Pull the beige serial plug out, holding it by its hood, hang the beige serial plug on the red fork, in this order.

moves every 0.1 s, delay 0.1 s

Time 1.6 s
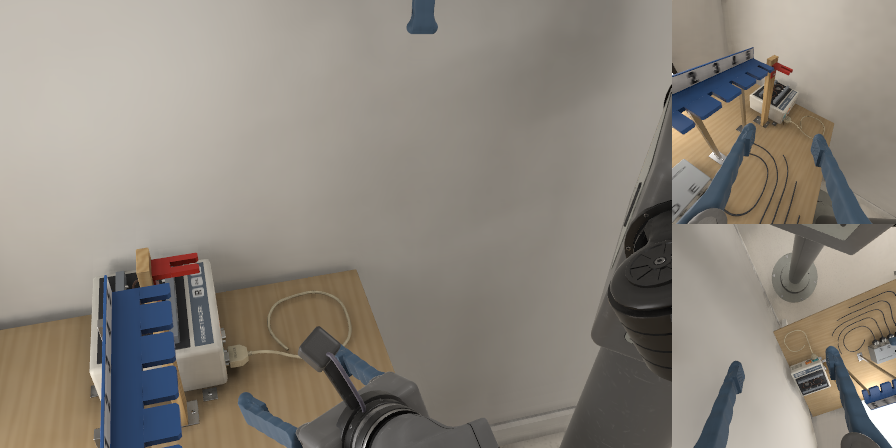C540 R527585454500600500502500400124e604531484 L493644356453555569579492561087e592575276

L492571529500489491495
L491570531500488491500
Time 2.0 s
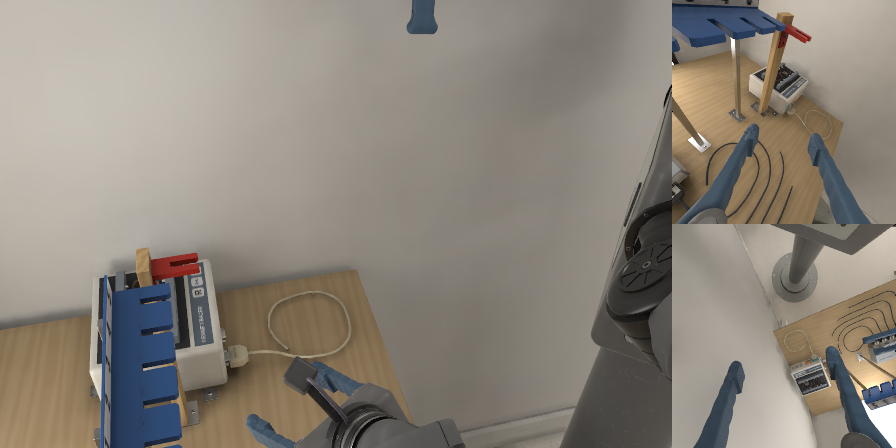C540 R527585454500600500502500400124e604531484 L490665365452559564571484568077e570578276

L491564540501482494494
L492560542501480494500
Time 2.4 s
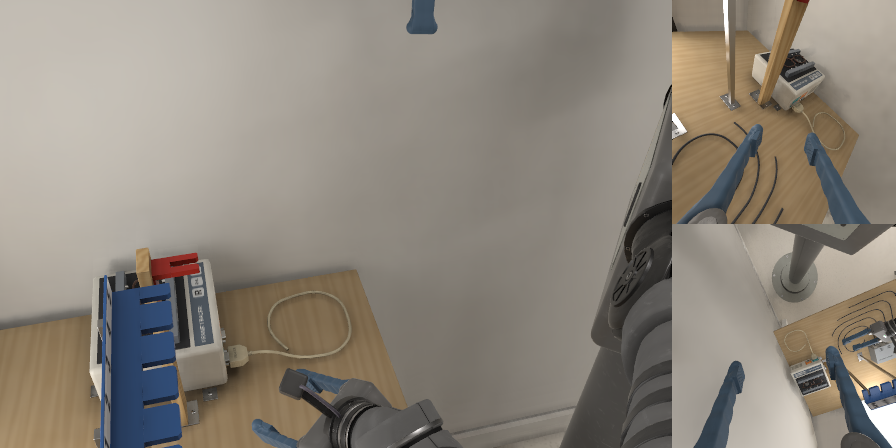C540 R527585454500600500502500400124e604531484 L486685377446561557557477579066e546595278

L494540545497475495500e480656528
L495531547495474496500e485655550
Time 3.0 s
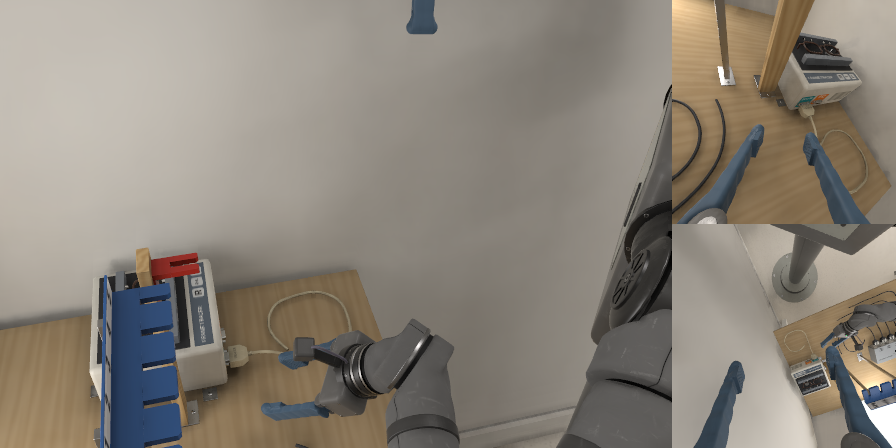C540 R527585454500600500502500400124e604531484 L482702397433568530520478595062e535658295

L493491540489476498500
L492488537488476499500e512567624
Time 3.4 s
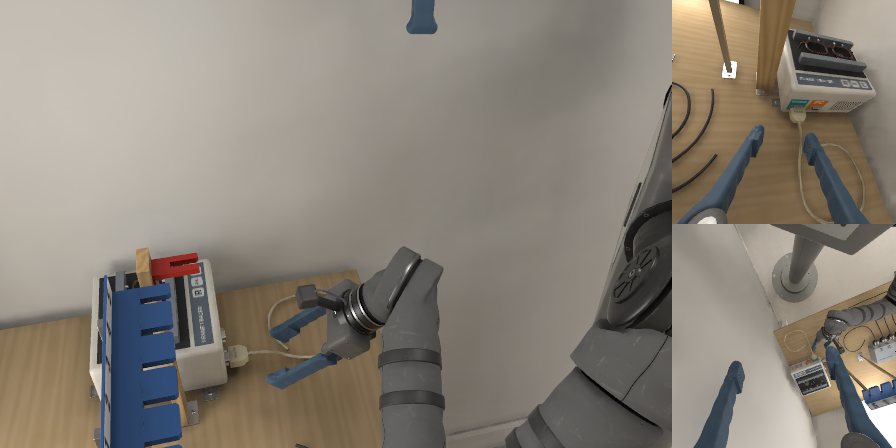C540 R527585454500600500502500400124e604531484 L480701409431572505495488599062e532684328

L489494522491484499500
L489498514493489500500e516512557
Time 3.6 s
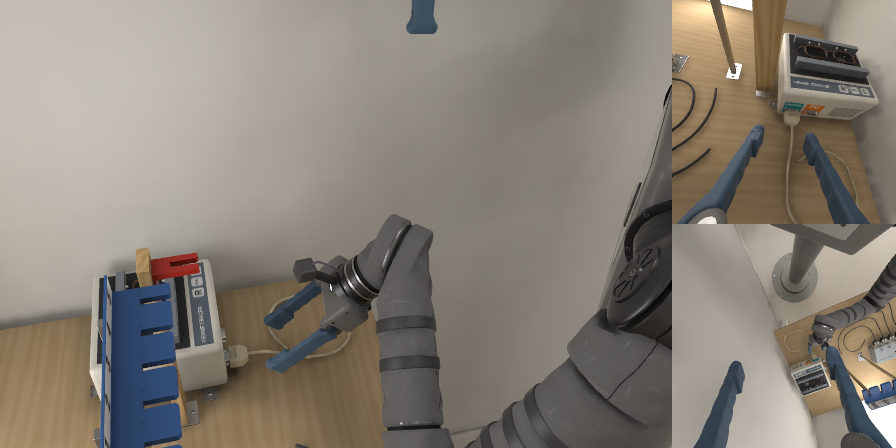C540 R527585454500600500502500400124e604531484 L479699414432573493484494598062e536692346

L490502507496493501500e508505531
L492503503
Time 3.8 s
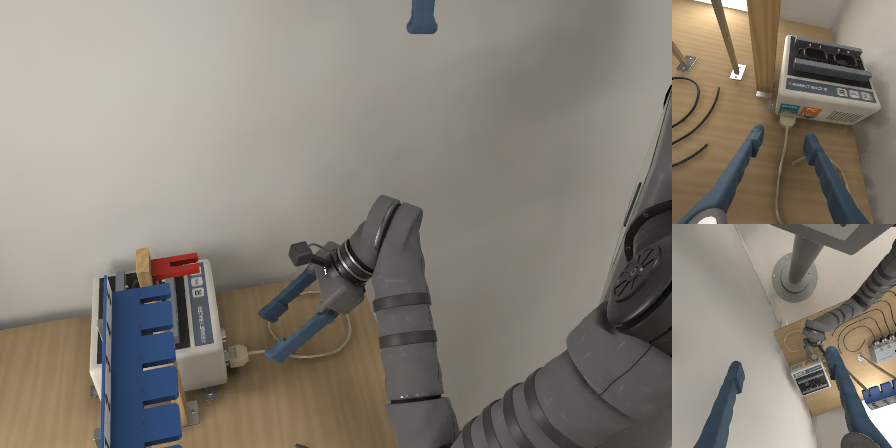C540 R527585454500600500502500400124e604531484 L477699417433573485477498597062e539695357

hold
hold
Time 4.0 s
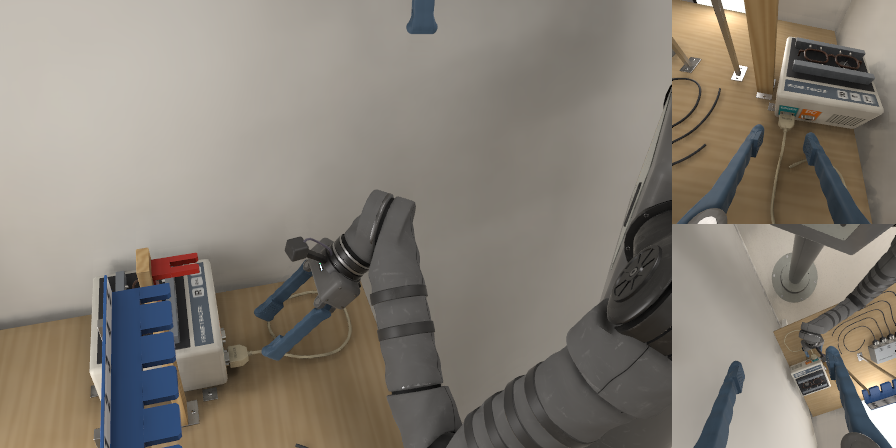C540 R527585454500600500502500400124e604531484 L476699417433572482474500597062e540695360

hold
L500500500500500500500
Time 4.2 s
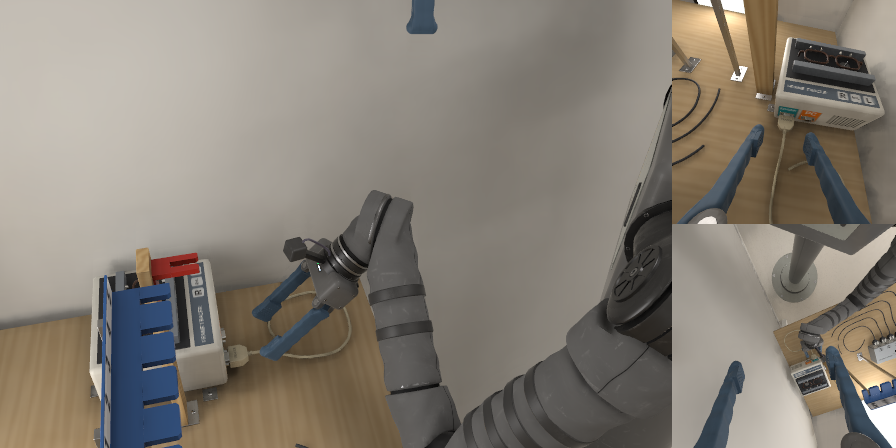C540 R527585454500600500502500400124e604531484 L475700417433572482474500596062e539695360

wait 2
L497503500
L493507499
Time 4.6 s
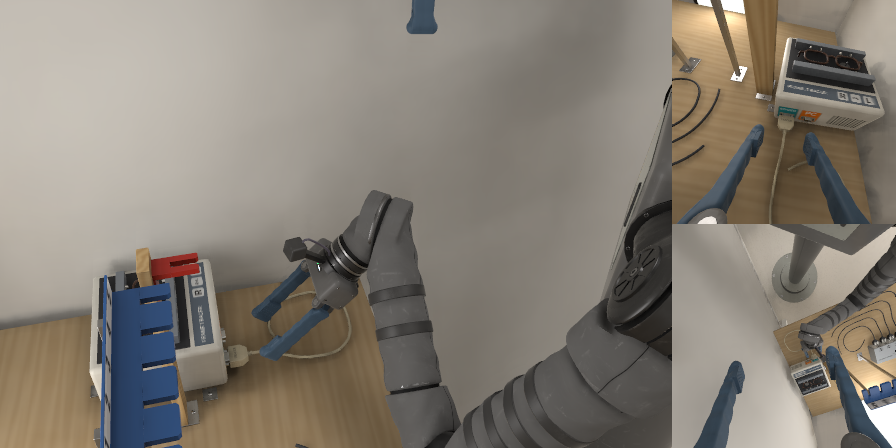C540 R527585454500600500502500400124e604531484 L475700417433572482474500596062e539695360

L486514498
L481520497
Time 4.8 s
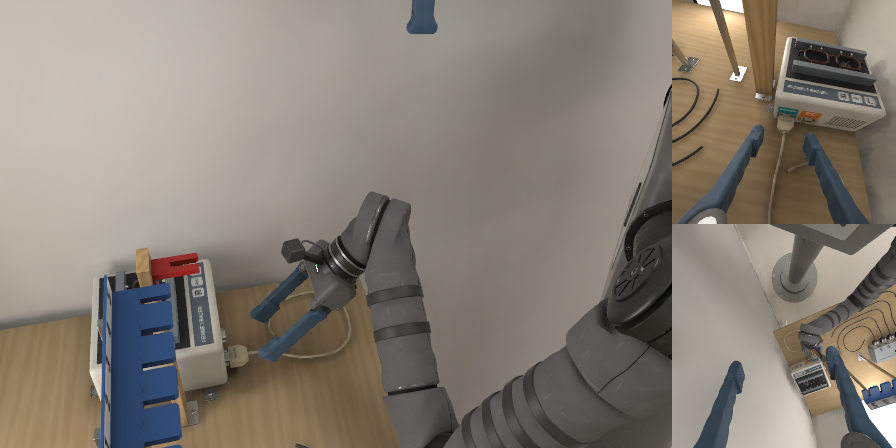C540 R527585454500600500502500400124e604531484 L474701417433572482473500596062e538694359

L478523496
L478523495
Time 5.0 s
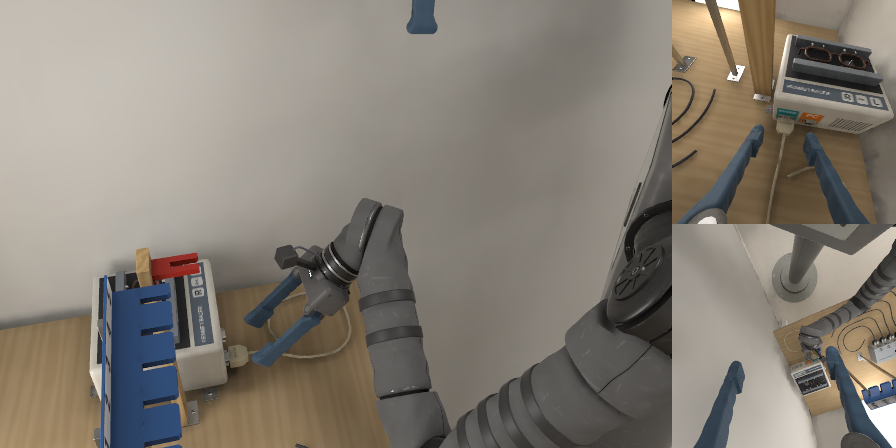C540 R527585454500600500502500400124e604531484 L471704417433572481473500596062e536693357

L481520495
L485516496
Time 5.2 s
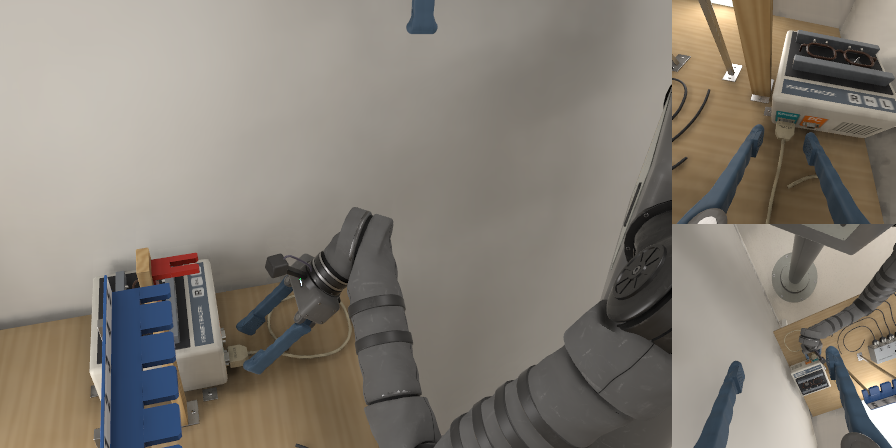C540 R527585454500600500502500400124e604531484 L468708416433572481473500596062e532690353

L489512497
L492508498
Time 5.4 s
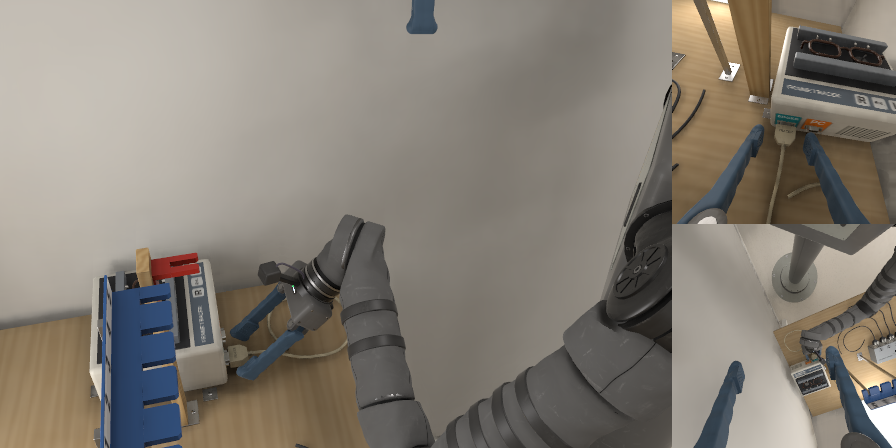C540 R527585454500600500502500400124e604531484 L466710415433572481473500596062e530689351

hold
hold
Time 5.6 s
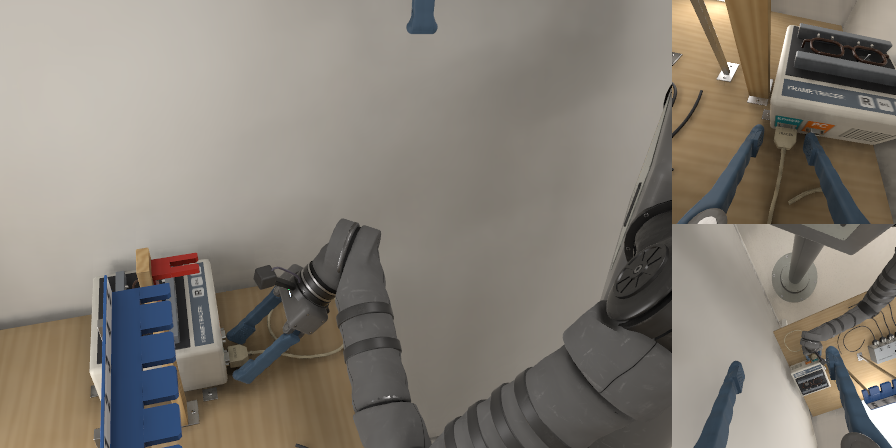C540 R527585454500600500502500400124e604531484 L464711415433572481473500596062e529688350

hold
L500500500500500500460
L500500500500500500460
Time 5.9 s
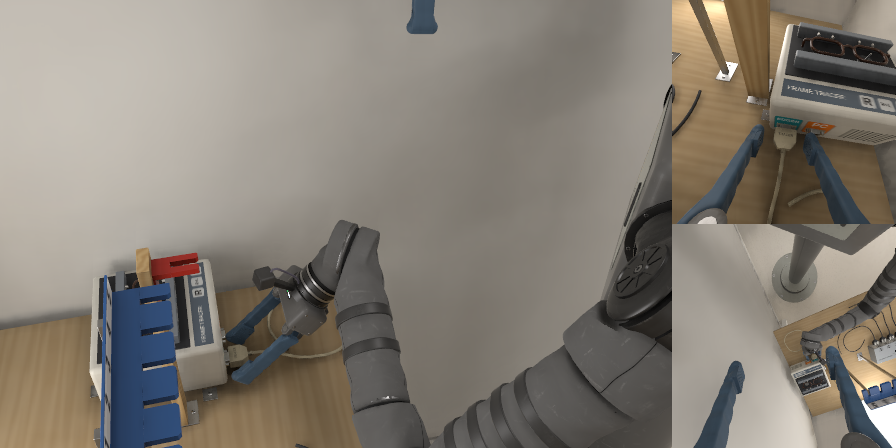C540 R527585454500600500502500400124e604531484 L464712415433572482474500596062e529687349

L500500500500500500460
hold
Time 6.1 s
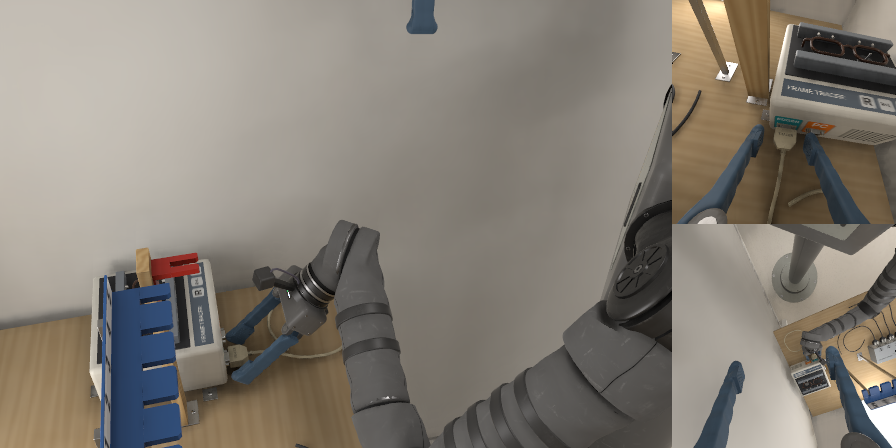C540 R527585454500600500502500400124e604531484 L464712415433572482474500596057e529687349

L500500500500500500460
L500500499500500500490
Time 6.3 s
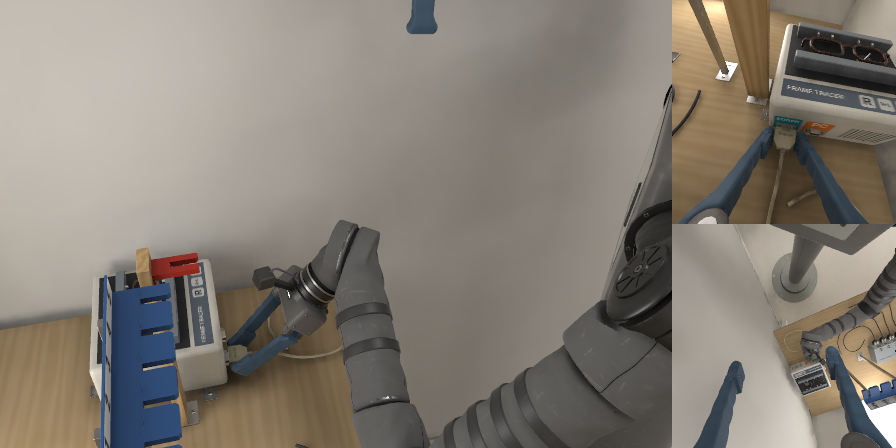C540 R527585454500600500502500400124e604531484 L464712415433572482474500596030e529687349

L500500499500500500490
L500500499500500500490
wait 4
L502500500
L504500500
L507500501
L511500502
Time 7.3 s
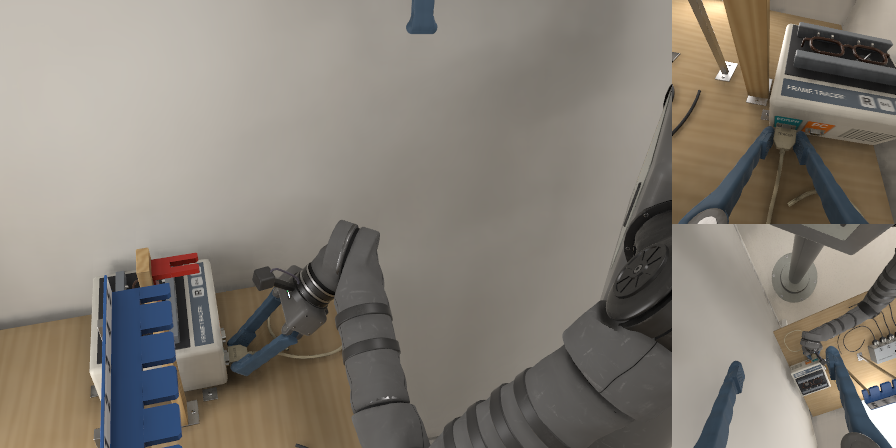C540 R526585454500600500502500400124e604531484 L464712415433572482474500596030e529687349

L516499503
L520499504
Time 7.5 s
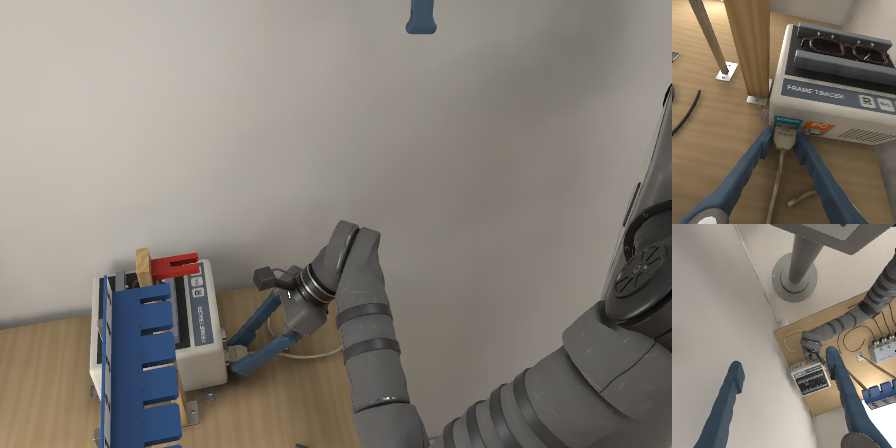C540 R526585454500600500502500400124e604531484 L464712415432572482474500596030e529688349

L519498504
L512499503
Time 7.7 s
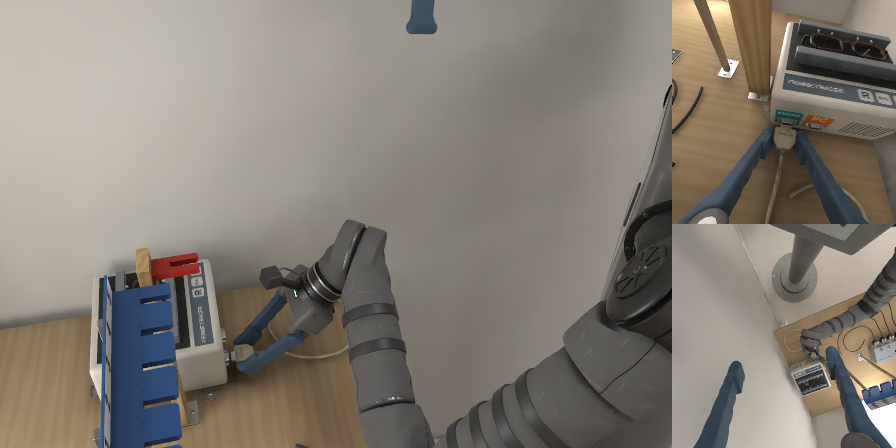C540 R527585454500600500502500400124e604531484 L467711416433572482474500597030e531689350

L507499502
hold
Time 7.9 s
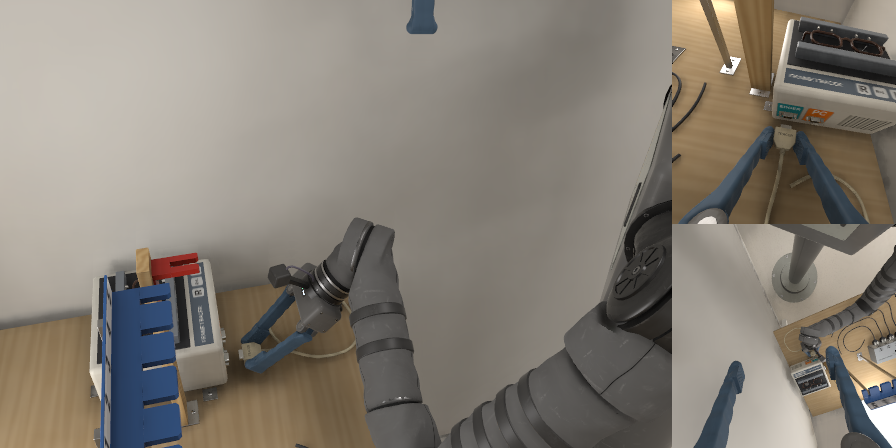C540 R526585454500600500502500400124e604531484 L470711416433572482474500596030e532690351

hold
L501500501
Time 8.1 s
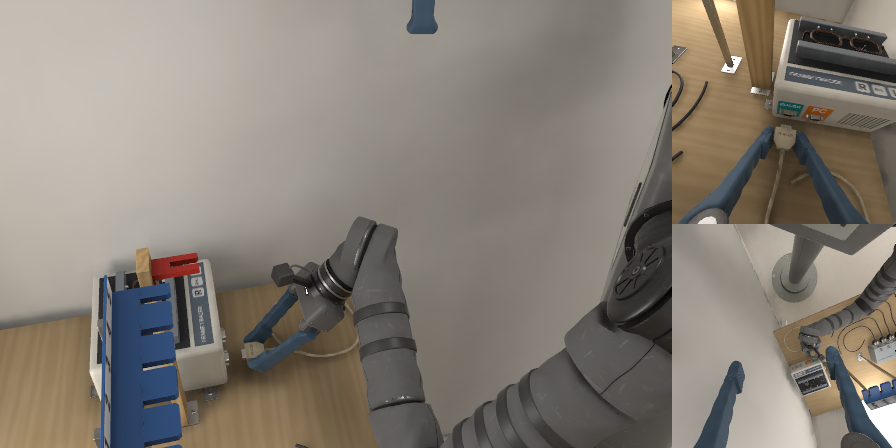C540 R527585454500600500502500400124e604531484 L470711416433572482474500596030e533691352

hold
hold
L500496499499500501500
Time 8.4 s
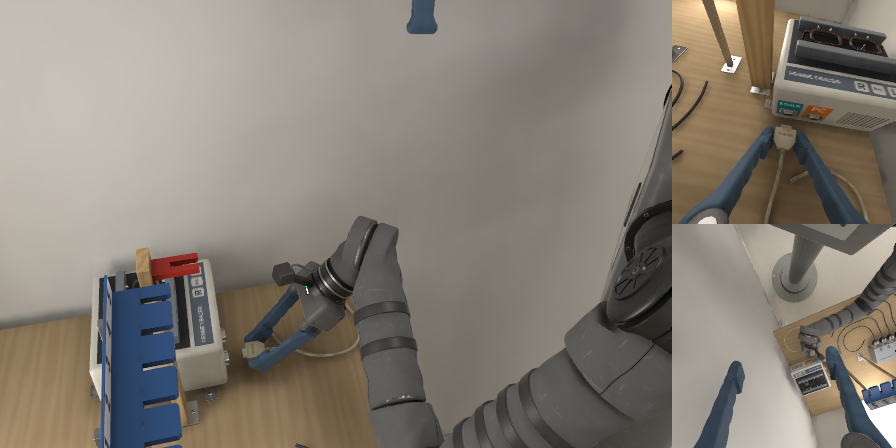C540 R527585454500600500502500400124e604531484 L471711417433572482474500596030e533691352

L500491498499500504500
L500481496498501508500
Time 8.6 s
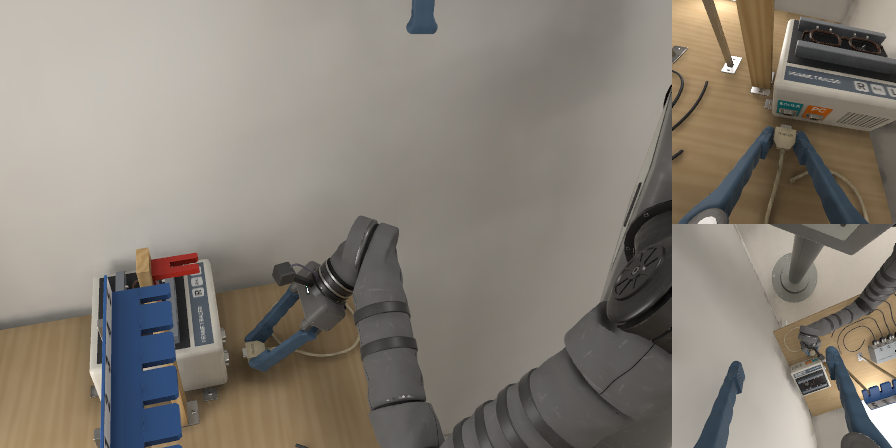C540 R527585454500600500502500400124e604531484 L471711417433571482474500596030e533691352

L500471494497501513500
L499461491496501518500
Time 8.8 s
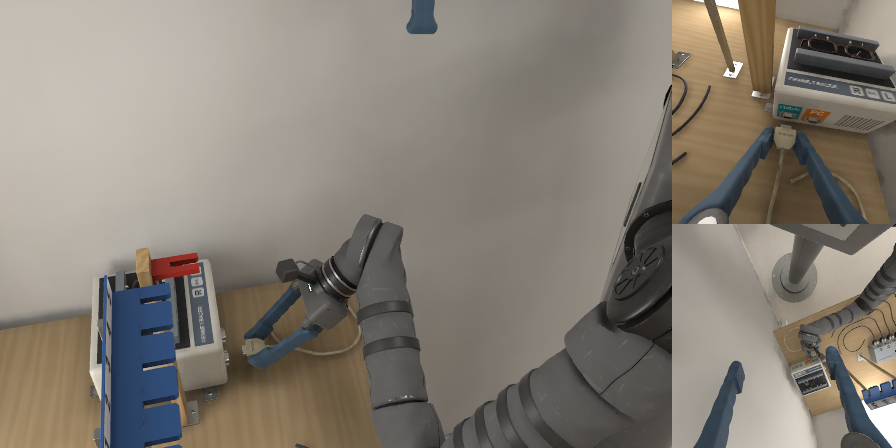C540 R527585454500600500502500400124e604531484 L471708416430568481474500597030e533691352

L500454490495501521500
L499450489495501523500
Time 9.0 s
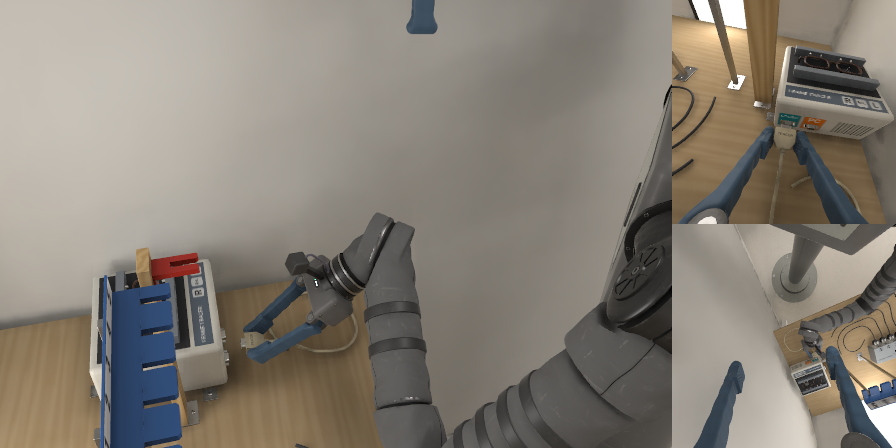C540 R527585454500600500502500400124e604531484 L471702415423561480475500597030e533691351

L500448489495501524500e488490488
L500447489495501525500e488490488
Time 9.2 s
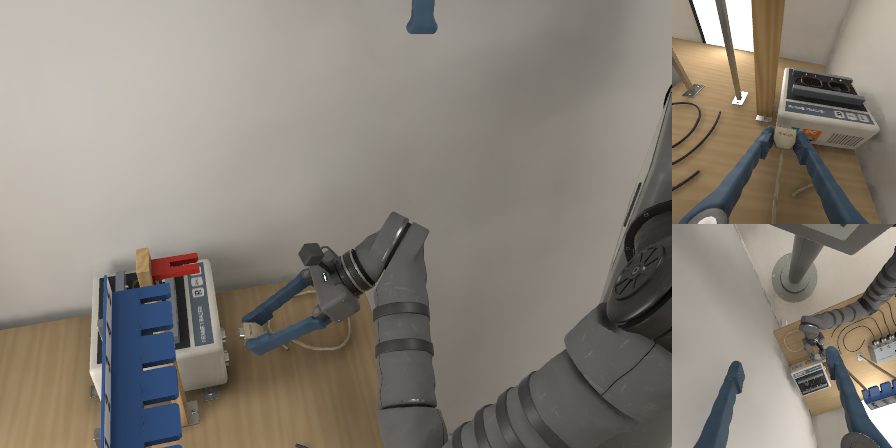C540 R527585454500600500502500400124e604531484 L471694413416551479476500597030e533690349

L500448489495501525500e491492489
L500449490495500525500e495495491
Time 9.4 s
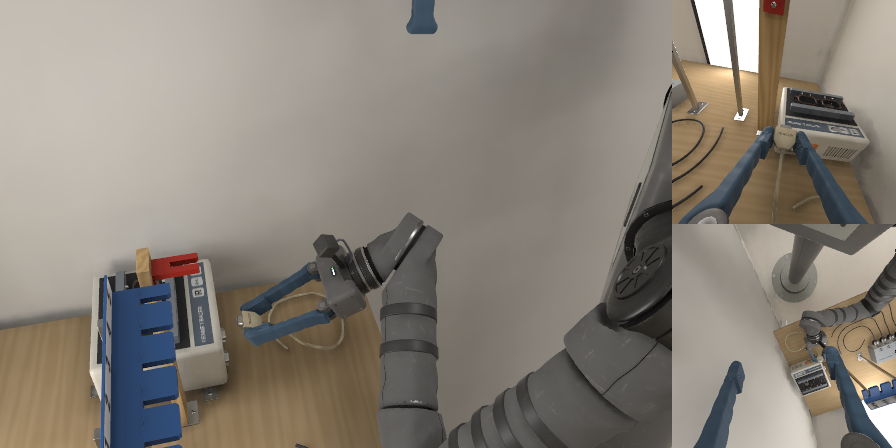C540 R527585454500600500502500400124e604531484 L471686411410539479476499597030e531689347

L501450490494500525500e494494491
L501450490494500526500e493493490
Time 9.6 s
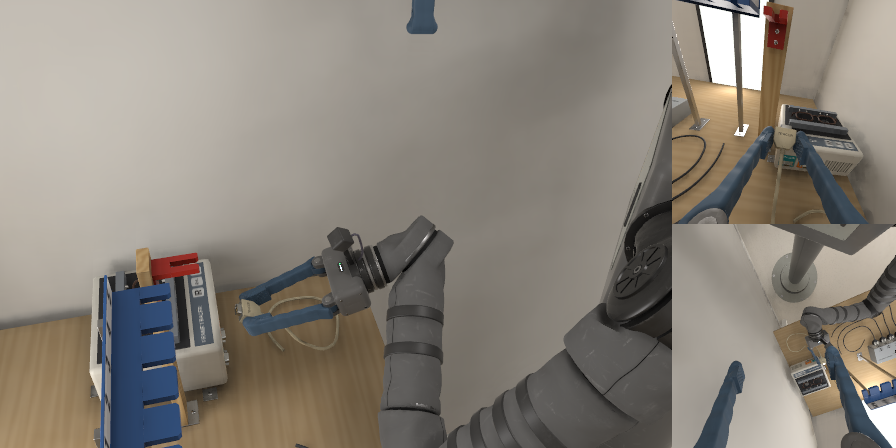C540 R527585454500600500502500400124e604531484 L471678410406526478477499597030e530688346

L502451491494500526500e490490489
L502451491494500525500
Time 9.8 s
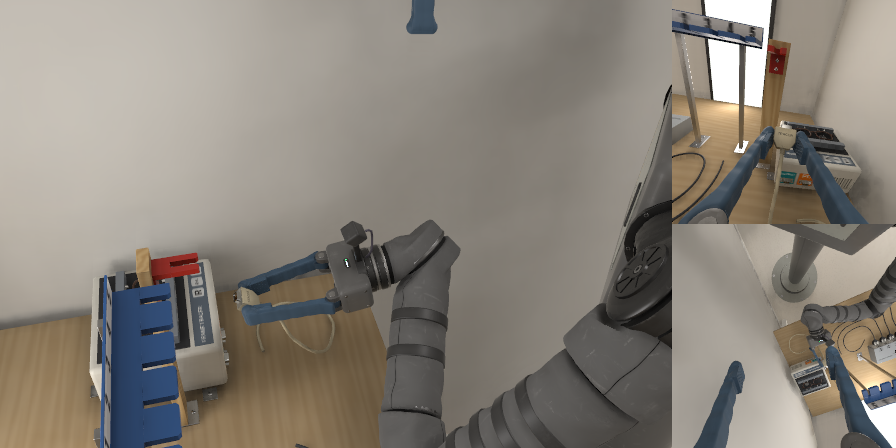C540 R527585454500600500502500400124e604531484 L471671408404513477477499597030e529687344

L502452492494499525500
L502453492494499525500
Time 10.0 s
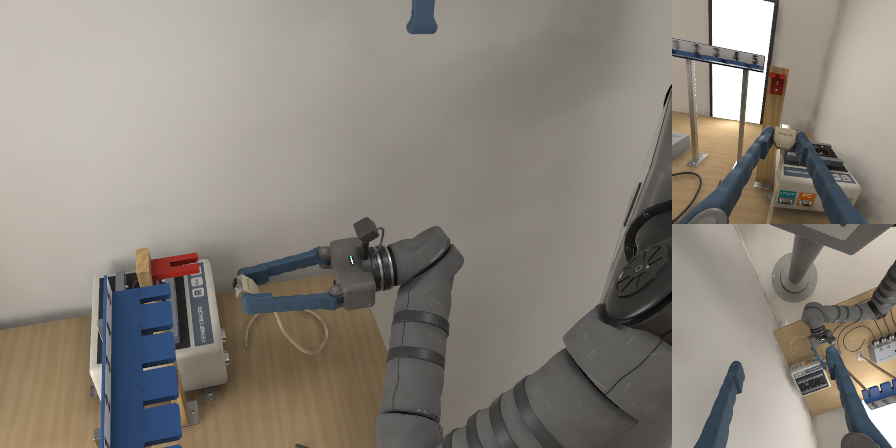C540 R527585454500600500502500400124e604531484 L471663407403499477477500597030e527685342

L502454492494499525500e483482488
L502455492494499525500
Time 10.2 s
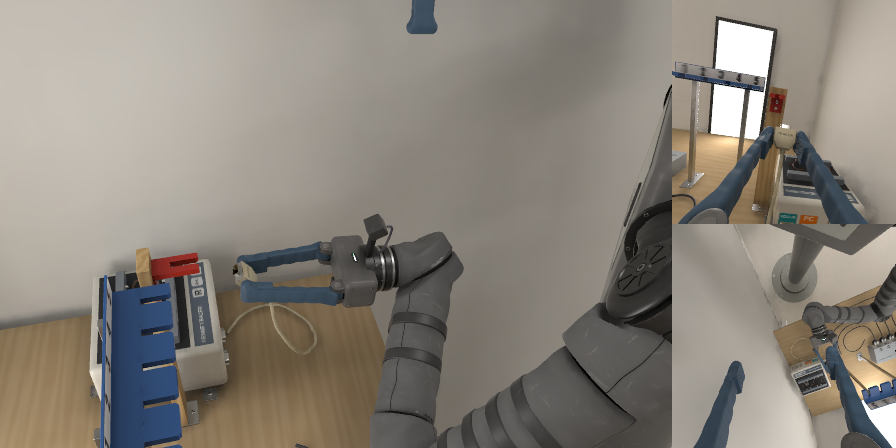C540 R527585454500600500502500400124e604531484 L472656406404486476476500597030e525682341

L503456492494499525500
L502458493495499525500
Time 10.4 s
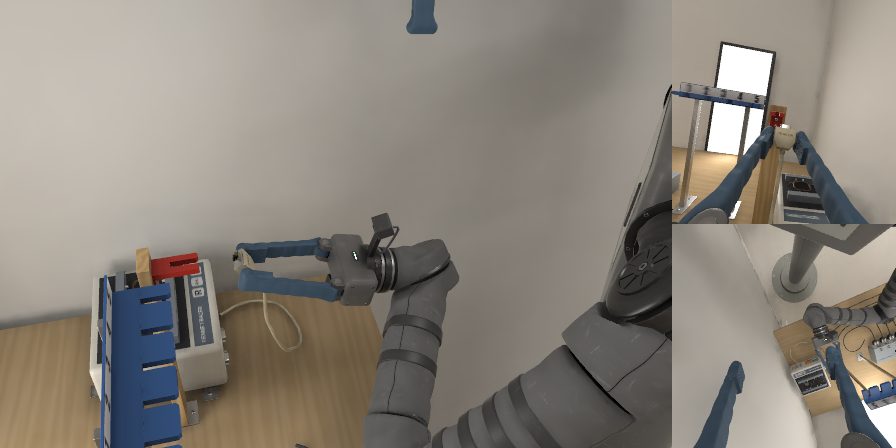C540 R527585454500600500502500400124e604531484 L472649405407473477476500597030e522679339

L502460493495499524500
L498466493495499520500
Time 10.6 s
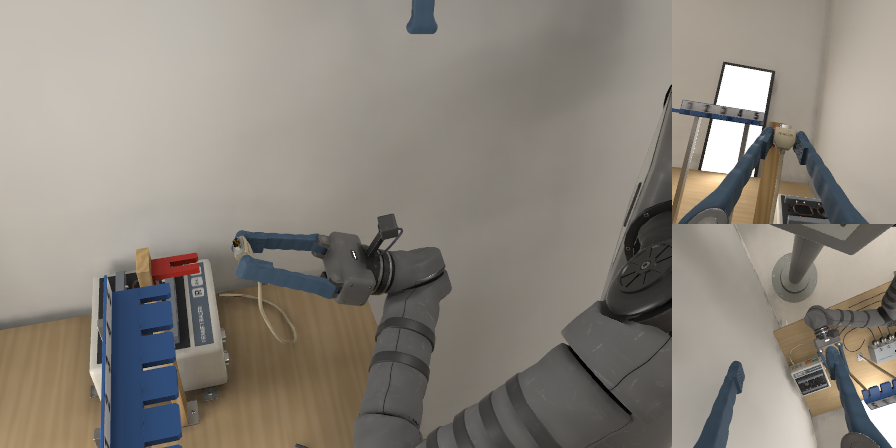C540 R527585454500600500502500400124e604531484 L472642404411460477475500597030e519676337

L494472493496499517500
L489481494497499512500
